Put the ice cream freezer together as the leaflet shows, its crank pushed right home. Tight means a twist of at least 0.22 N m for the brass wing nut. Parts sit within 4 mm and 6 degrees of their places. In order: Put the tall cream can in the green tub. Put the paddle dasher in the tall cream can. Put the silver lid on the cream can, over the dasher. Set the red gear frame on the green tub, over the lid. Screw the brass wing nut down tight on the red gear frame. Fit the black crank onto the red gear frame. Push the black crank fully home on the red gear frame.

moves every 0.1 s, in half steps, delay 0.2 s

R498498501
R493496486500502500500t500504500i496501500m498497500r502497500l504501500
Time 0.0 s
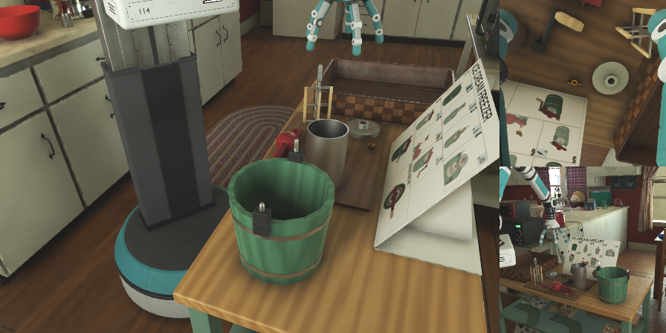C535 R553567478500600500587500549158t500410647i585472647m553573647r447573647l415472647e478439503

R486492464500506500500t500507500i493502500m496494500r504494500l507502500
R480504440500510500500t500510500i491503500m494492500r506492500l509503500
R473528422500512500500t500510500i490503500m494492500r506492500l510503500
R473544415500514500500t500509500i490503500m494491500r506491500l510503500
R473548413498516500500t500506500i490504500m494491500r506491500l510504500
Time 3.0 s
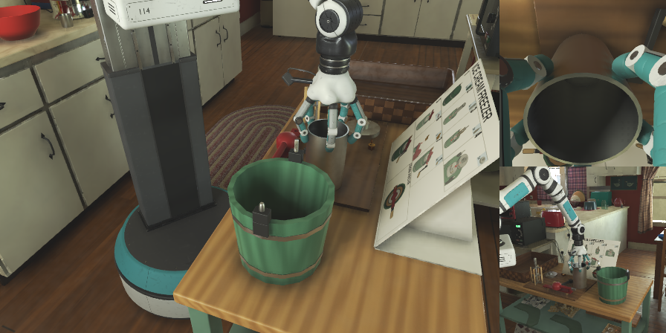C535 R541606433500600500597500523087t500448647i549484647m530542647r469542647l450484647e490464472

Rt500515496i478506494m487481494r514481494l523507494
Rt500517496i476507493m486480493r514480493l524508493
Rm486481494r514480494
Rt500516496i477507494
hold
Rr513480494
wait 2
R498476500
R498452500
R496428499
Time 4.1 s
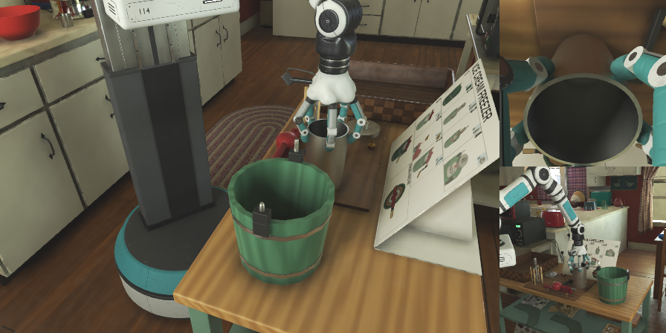C535 R541606433500600500597500523085t500450646i548485646m530541646r470541646l452484646e490464472

R494410499
R493398496
R492396492
R491396487
R488398481
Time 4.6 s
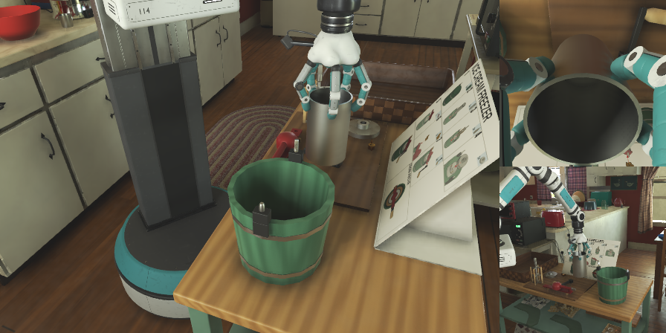C535 R540584432500600500597500523085t500450646i548485646m530541646r470541646l452484646e483452478

R482402473
R476406463
R468416451
R463428440
R456448428
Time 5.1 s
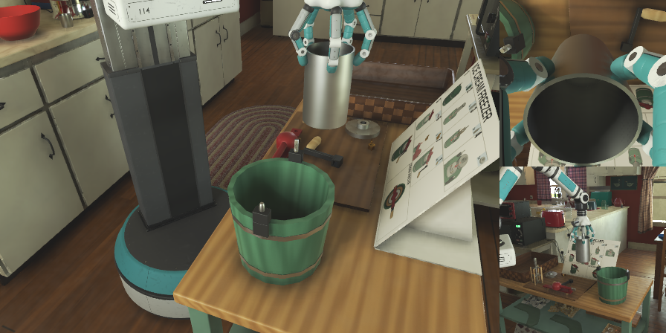C535 R536557424500600500597500523085t500450646i548485646m530541646r470541646l452484646e472442483

R451470420
R448490416r512479494
R447502413
R447508413
R448514416
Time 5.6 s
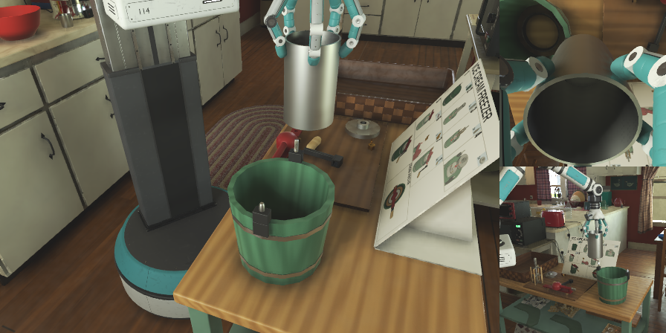C535 R524548402500600501597500523085t500450646i548485646m530541646r470541646l452484646e466443476

R451530422
R457544432
R471550458
R486546482
R495526497
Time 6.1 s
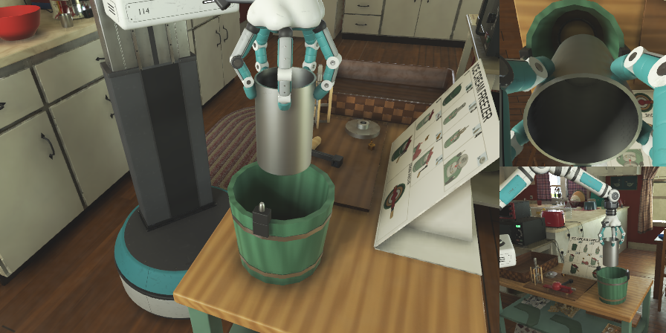C535 R512557381500600501597500523085t500449646i548485646m530541646r470541646l452484646e465452462

hold
hold
hold
hold
R498524501
R500556500
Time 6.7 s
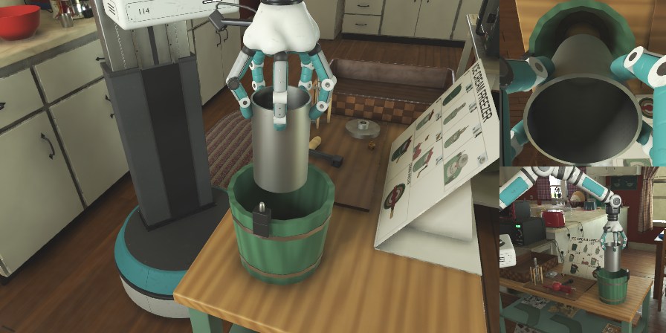C535 R511563379500600500597500523085t500449646i548485646m530541646r470541646l452484646e465455459

R500580500
R498590500
R498596501
R498594501
R498580501
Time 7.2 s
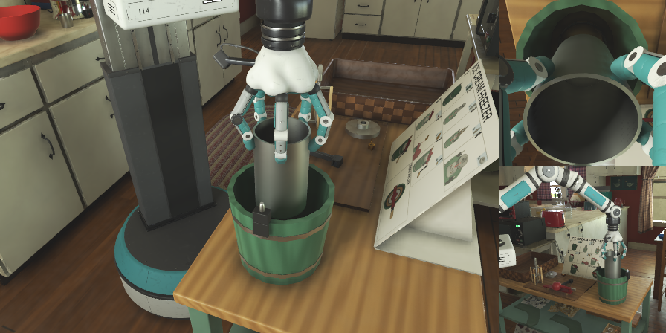C535 R511579379500600500597500523085t500449646i548485646m530541646r470541646l452484646e468463455

R498564501
R498546501
R498532501
R498524501
R498522501
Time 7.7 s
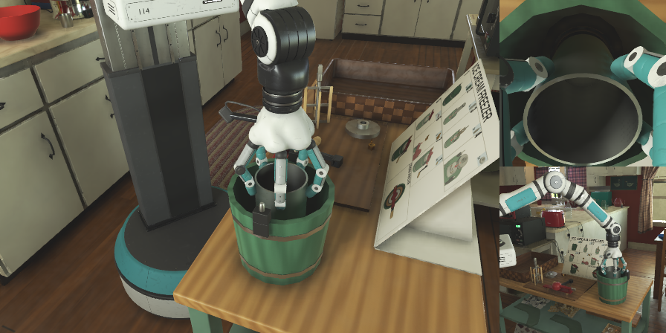C535 R511601379500600500597500523085t500449646i548485646m530541646r470541646l452484646e472474449

R498512501
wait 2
R496500501t500508499i488503498m493490498r506489498l512505498
Rt500499500i500500501m500499500r500500501l501500500
Ri501500500m500501500r500501500l499500500
hold
R498500501t500499500i501500500m500501500r500500499
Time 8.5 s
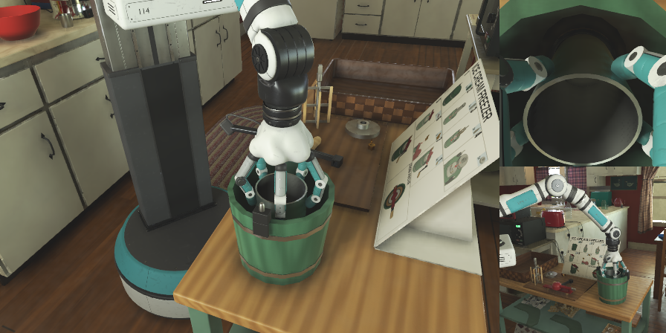C535 R511605379500600500597500523088t500448646i549484647m530542646r469542647l450484647e472477447

Rm501500500r499500500l499500500
Rt500495500i505498500m503504500r497503500l496498500
Rt500494500i506498500m505506500r495506500l493497500
Rm504505500r497505500l495498500
Rm502502500
Rr500501500
hold
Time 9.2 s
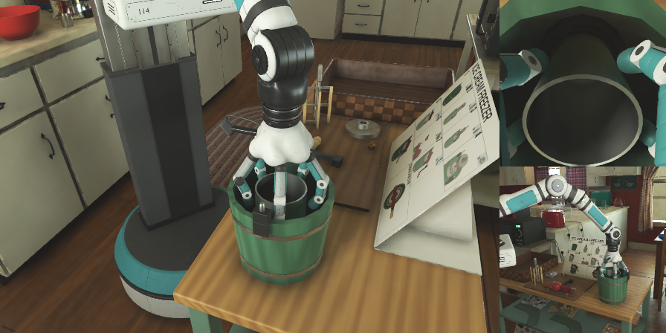C535 R511606379500600500597500523102t500441646i556482647m535548646r465548647l444481647e472478447

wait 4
R498486501
R498468501
R499442504500496500500
R500418510500492500500
R504410526500488500500t500504500i497501500m498497500r502497500l503501500
R511416548500484500500t500507500i493502500m496494500r504494500l507502500
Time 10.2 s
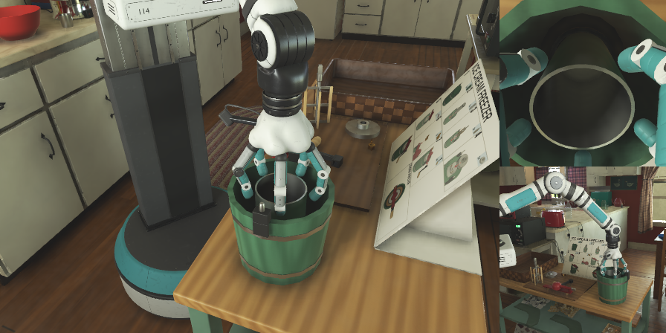C535 R511599380500600500597500524102t500441646i556482647m535548646r465548647l444481647e471473449

R517430568500482500500t500510500i490503500m494492500r506492500l510503500
R521448583500482500500t500511500i489503500m493491500r507491500l511504500
R523464592502480500500t500511500i489503500m493491500r507490500l511504500
R527476595502478500500t500512500i489503500m493491500r507490500l511504500
R526486597500478500500t500512500i488504500m493490500r507490500l512504500
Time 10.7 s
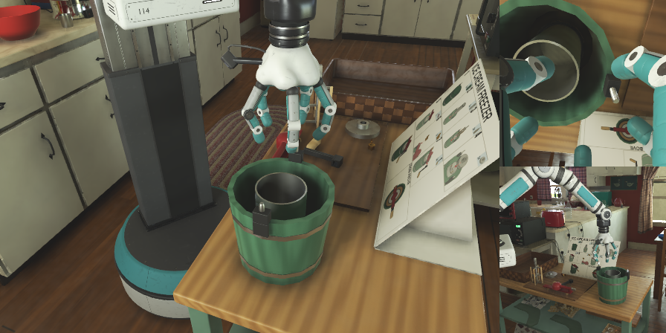C535 R515579394500600499593500538084t500451647i547485647m530540647r471541647l452484647e469455463

R526494599500478500500t500511500i488504500m493490500r507490500l512504500
R526498599502478500500t500511500i488504500m493490500r507490500l512504500
R526502599502478500500t500511500i488504500m493490500r507490500l511504500
R526502599502478499500t500505500i494502500m493491500r506491500
R524502598502476499500t500505500i494502500m497496500r503495500l506502500
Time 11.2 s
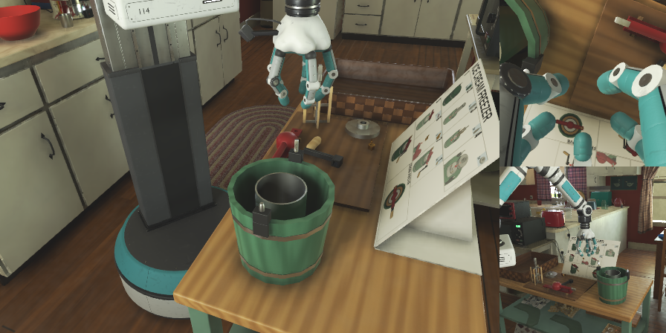C535 R523576421500600499582501557049t500469647i531490647m520527647r481527647l469490647e471445477

R524504596500476500500t500501500i497501499m499499499r501498499l502501499
R526504599500478500500t500506498i491503496m496495497r504495497l508502497
R526502599502478499500t500501500i498501500m499498500r501499500l502500500
R526502599502476499500t500503499i496502499m498497499r503497499l504501499
R526504599500476500500t500507497i490503495m494491495r507491495l510503495
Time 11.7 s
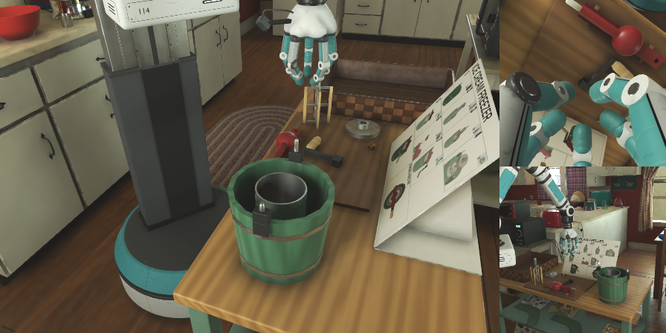C535 R531577449500600499568501573031t500476646i521493646m514519646r486518646l478493646e473440489

R526502597500478500500t500500501i501499501m500501501r500501501l499500501
R524502598502480500500r498503502
R526504599502480499500t500496502i507498503l494498503
R526504599502480499500
R526502597500480500500
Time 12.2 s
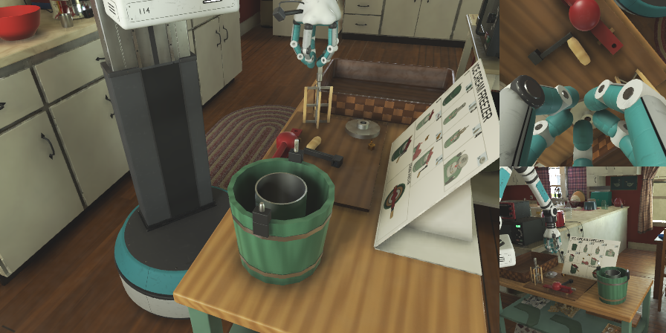C535 R538578476500600499550501586023t500480646i517494645m511515645r489515645l482494646e476438501

R524506596500482500500
R524512596502484499500
R519522576502486499500
R510536544
R504534517500496500500
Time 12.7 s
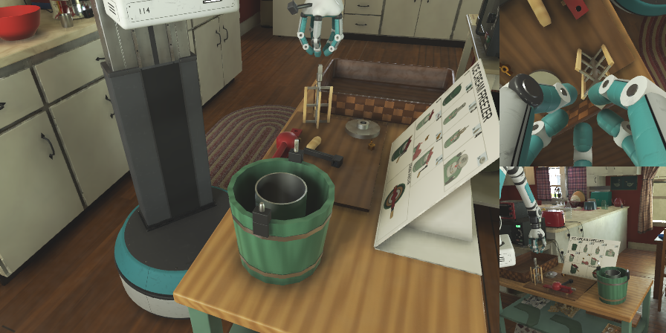C535 R546581504500600499534501594027t500478646i521493646m513518647r487518647l479493646e481439512

hold
hold
R496498499
hold
hold
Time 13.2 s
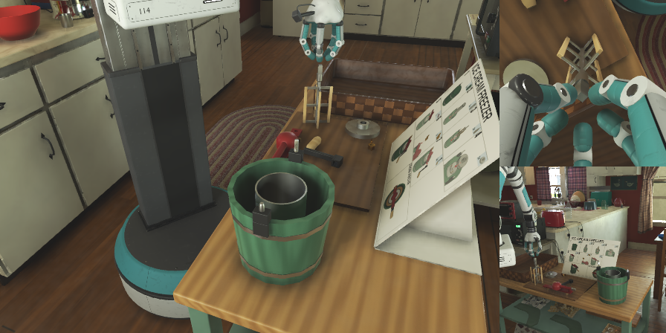C535 R547587510500600499530501595028t500478646i521493646m513518647r487518647l479493646e486443514

R498518500502500499500
R499540498
R499550498
R500548500t500501500i499500500m499498500r501498500l501501500
R498540501t500505500i496501500m497496500r503496500l504502500
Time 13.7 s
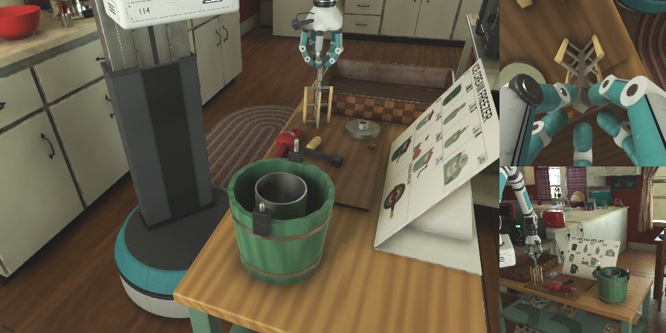C535 R547593509500600501530499595028t500478646i521493646m513518647r487518647l479493646e489445514

R498530501
R498516501t500505500i496501500m497495500r503495500l505501500
Rt500505500i495502500m497495500r503495500l505501500
Rt500505500m497495500r503495500l505501500
Rt500499500i495502500m496495500r504495500l505502500
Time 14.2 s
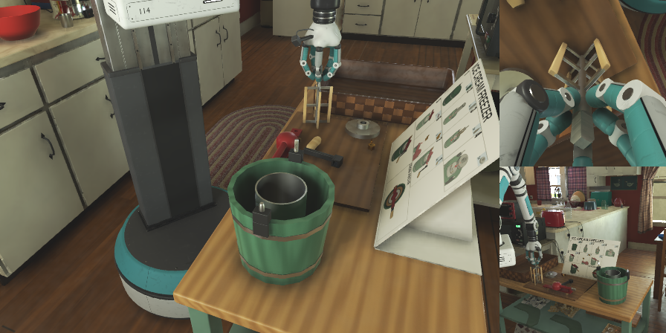C535 R548602510500600501530499595017t500483647i517494647m510513647r490513647l484495647e495451513

Rt500502499i498500499m498497498r502498498l502501499
Rt500507496i492502495m494492494r506492494l508503495
R496500499t500513493i486505490m491487489r509487489l514505490
Rt500515492i482506489m488484488r512484488l518506488
hold
Ri483505490r511485489
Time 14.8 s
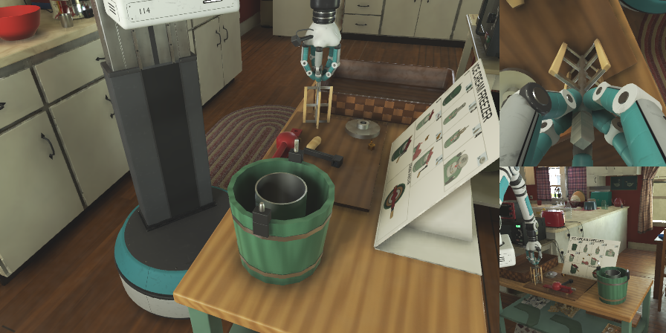C535 R548602510500600501530499595012t500485647i514495646m508511647r492510647l487496646e495451513

R498494500t500513493
R498476500m489484488
R497454497500502500500
R491436479498504500500
R485422459499504498500
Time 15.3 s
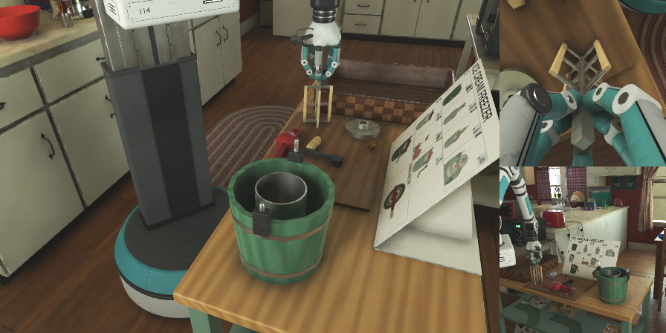C535 R548600509500600501530499595011t500486647i514496646m508511647r492510647l487496646e494450513

R478426439499504498500
R473436424498506500500
R471448415498508500500
R470454411496506499500
R468456410496506499500
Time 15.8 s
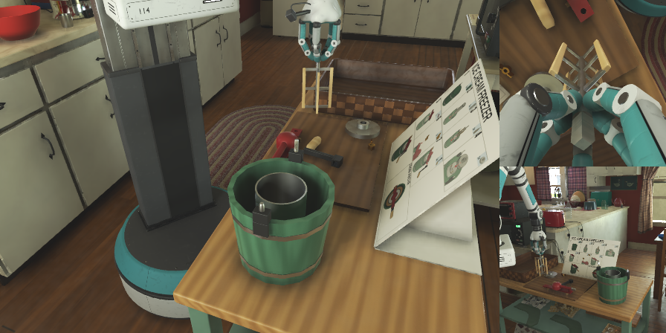C535 R543582496502600499534500594011t500486647i514496646m508511647r492510647l487496646e480439509

R468458410497508497500
R468458410496508499500
R468458410496508499500
R469458408496508499500
R469458408496508499500
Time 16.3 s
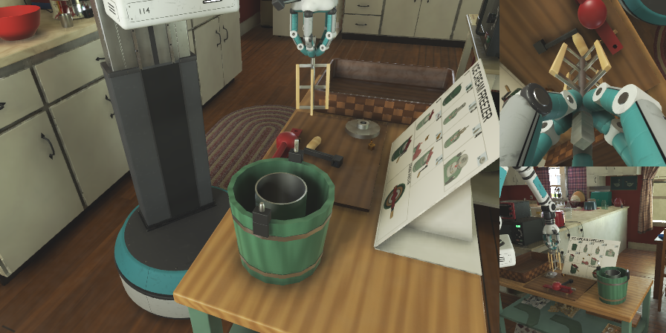C535 R536570471503600497541501591011t500486647i514496646m508511647r492510647l487496646e469434502

R470456411496508499500
R468458412496508499500
R468458410495508497500
R468458410495508497500
R468458410496508499500
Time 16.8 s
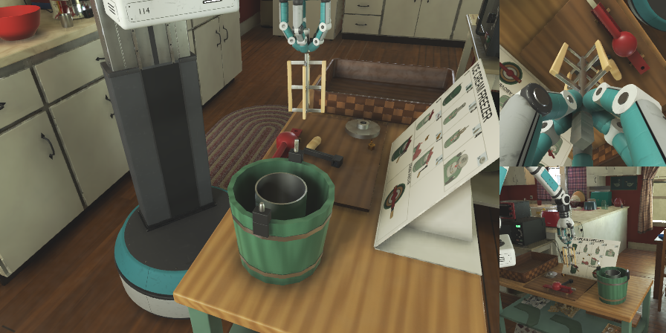C535 R528559445504600494547503588011t500486647i514496646m508511647r492510647l487496646e461432496

R468458410496508499500t500514492m490484488l517505490
R469460408496508499500
R469462408496506499500
R467468408496506499500
R467476406496508499500
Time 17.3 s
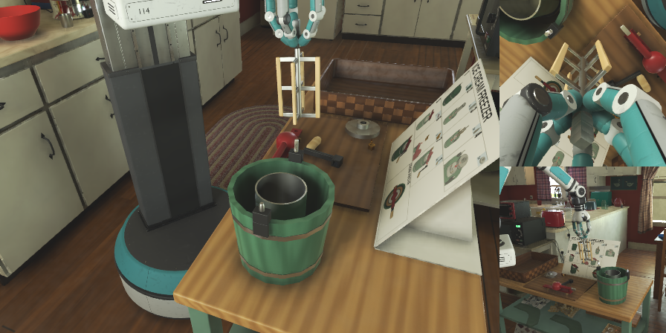C535 R520548419506599491554505584011t500486647i514496646m508511647r492510647l487496646e458433490

R467490406496508499500
R467508408496506499500
R471538423496506499500
R479562443496506499500
R487566468496504499500
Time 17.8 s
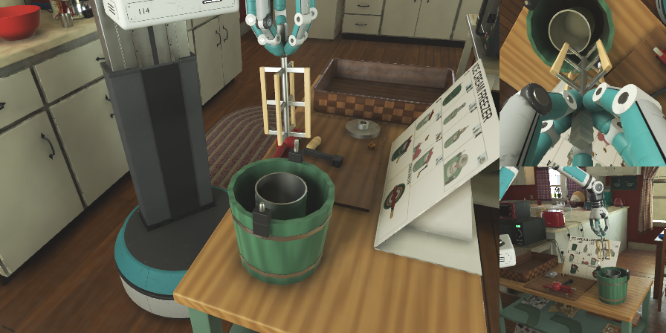C535 R512545393506599488559506580011t500486647i514496646m508511647r492510647l487496646e458439477

R494556490496502499500
R498530501
hold
hold
hold
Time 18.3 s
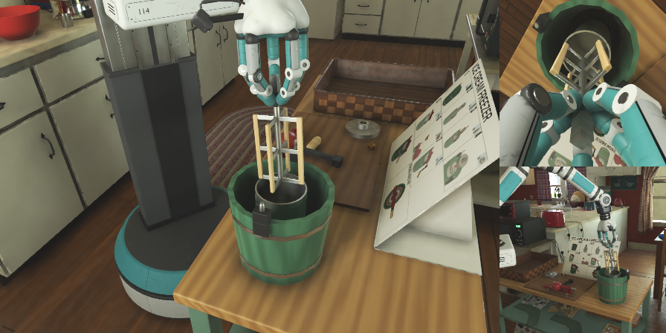C535 R509560384506599486562507578011t500486647i514496646m508511647r492510647l487496646e461445469

R498506501498496500500
R497514503496494501500
R497514503
R498508501498498500500
R496506507
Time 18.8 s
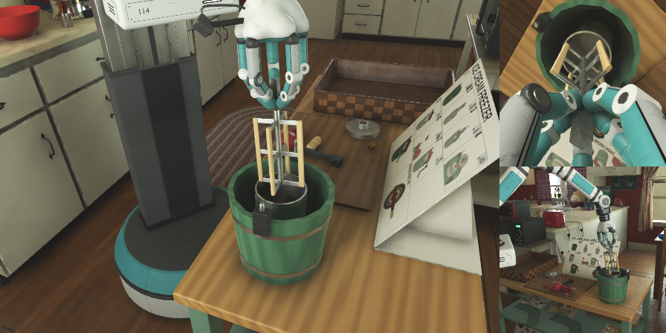C535 R509562384506599484560509579011t500486647i514496646m508511647r492510647l487496646e461446468

R493504511
R495504505502500500500
R499508496504500501500
R503514486509500504500
R507520479515500506500
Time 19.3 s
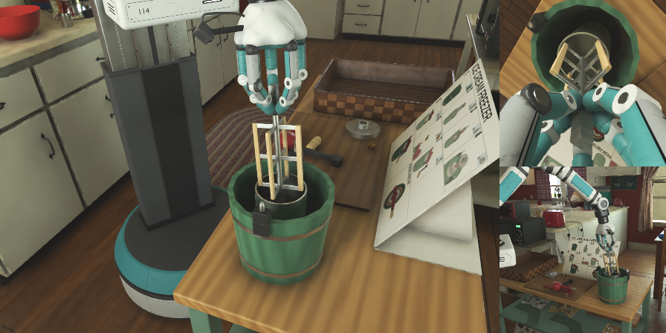C535 R509564385506599484559509580011t500486647i514496646m508511647r492510647l487496646e462446468

R508530475515500506500
R506544477513500505500
R503568486510500502500
R499588496504500501500
R498590500
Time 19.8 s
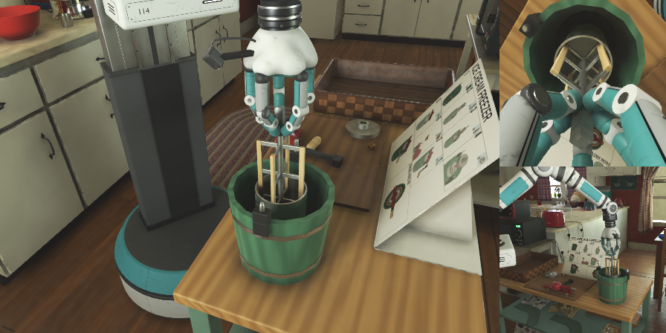C535 R511573380501600496559503581011t500486647i514496646m508511647r492510647l487496646e467457458

R498578501
R498560501
R498542501
R498526501
R498514501
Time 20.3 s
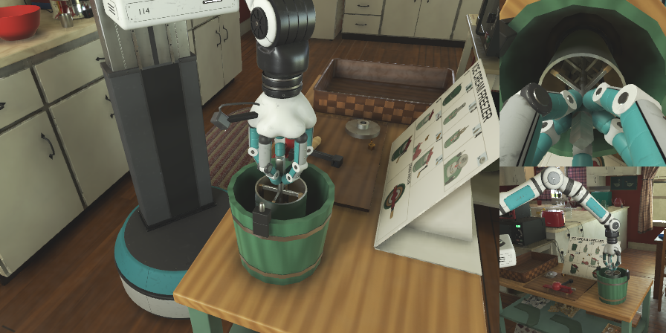C535 R511596379500600498559501581011t500486647i514496646m508511647r492510647l487496646e471470451

R498504501
Ri483504490m491484489r510485489l517504489
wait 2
Rt500507496i491502495m495492495r505492495l509503495
Rt500501500i500501500m499500500r501500500l500501500
Rt500499500i501500500m500501500r500501500l499500500
Rr500501500
Rt500499499i501500499m501500499r500500499l500500499
R498496501t500501499i499500499m500499499r501499499l501500499
R498478501t500498500i502499500m502502500r499502500l498499500
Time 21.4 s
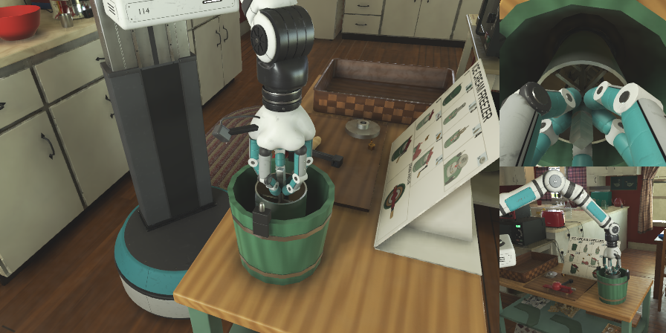C535 R511600379500600498559502581015t500484647i515495647m508512647r491512647l485495647e471473450

R498454501t500494500i506498500m505506500r495506500l494498500
R499424504t500489499i511497500m507509499r493510499l490497499
R504408509t500489500i512496501m507510500r492510500l489497500
R519418533502498500500t500492500m505508500r494508500l491497500
R535440560502496500500
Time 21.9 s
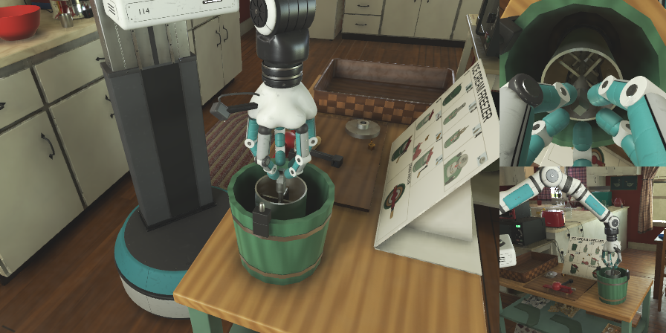C535 R512588380500600498559502581030t500476646i522493646m513518646r487518646l479493646e470467452

R547472579
R551498588500496500500r500501500
R551514588
R549522586502496500500
R547528585502496500500
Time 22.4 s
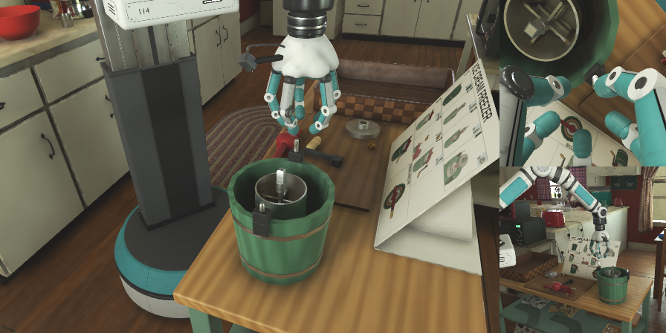C535 R523579399500600498556502583044t500470647i529491647m517524646r482524646l472491646e472455464

R549530586500496498500
R549530586500496498500
R547530585502496499500
R547532585502496500500
R550530584500496500500
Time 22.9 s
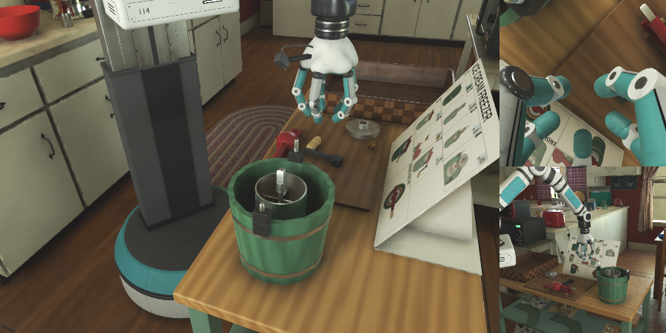C535 R537587423500600499553501585044t500470647i529491647m517524646r483524646l472491646e481454473

R549530586500494498500
R549530586
R547530585502496500500
R550530584502494500500
R549530586
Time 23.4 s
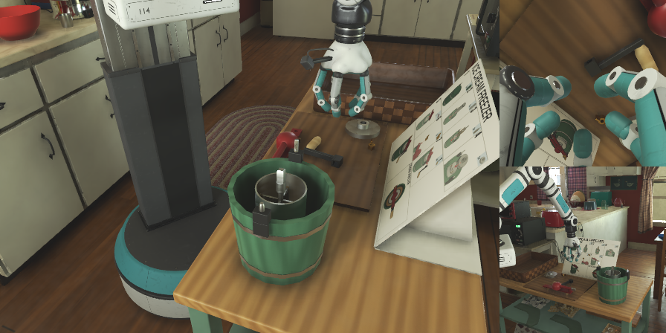C535 R551596447500600499550501587044t500470647i529491647m517524646r483524646l472491646e491457482

R549528586500496498500
R547530585500496498500
R548530583500496498500
R550530584500496498500
R549530586502496499500
